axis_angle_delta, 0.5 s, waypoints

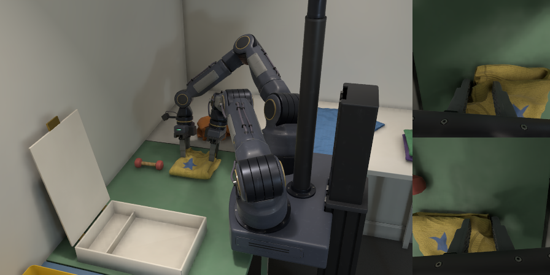R 464 -293 20, -7 31 -95, -4 -95 -30, 32. L 345 -294 20, 9 30 -95, -1 95 30, 34. Base. Camera -115 1131 984, 28 -82 -50, -95 -30 -3

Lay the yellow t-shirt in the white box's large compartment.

right position: 0.0 0.6 -0.2; rotation: 0.89 -0.40 0.23 0.3; gripper: 2.5
left position: 0.0 0.6 -0.2; rotation: -0.99 -0.10 0.00 0.5; gripper: 2.5
base: 0.0 0.0 0.0
